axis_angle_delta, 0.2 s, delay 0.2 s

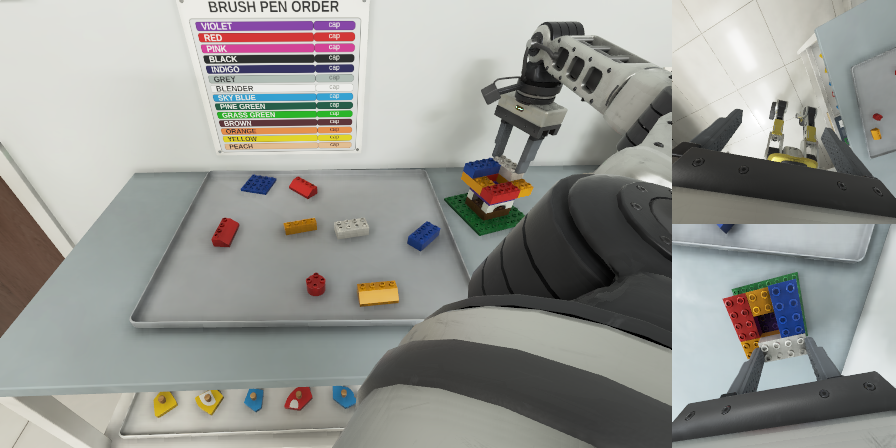R 162 -750 115, 0 0 -100, 82 -57 0, 57. L 375 153 387, 0 0 -100, 0 -100 0, 110. Base. Head -53 41. Camera 91 -68 446, 46 -61 -65, -80 -60 0

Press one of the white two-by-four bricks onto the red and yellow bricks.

right gripper: 7.2
left position: 0.0 0.0 -0.1
base: 0.0 0.0 0.0
head: 0.1 0.0
